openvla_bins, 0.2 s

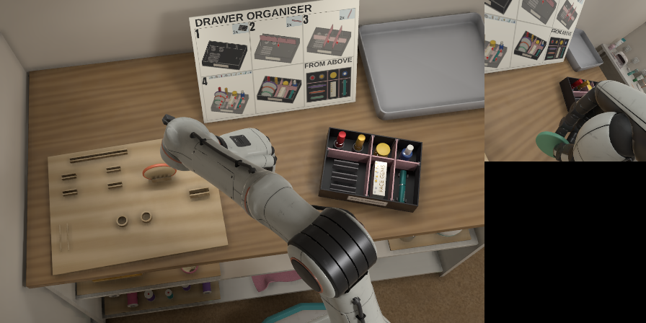R 13 29 1366, 9 55 83, 83 -49 24, 3, tips 21 57 176, 30 82 177, 5 81 176, -14 57 94, -30 56 85. Base. Camera 1391, -1 -41 -91

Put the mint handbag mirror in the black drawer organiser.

148 127 127 128 147 172 0 128 128 128 128 128 128 128 128 128 128 128 128 128 128 128 128 128 128
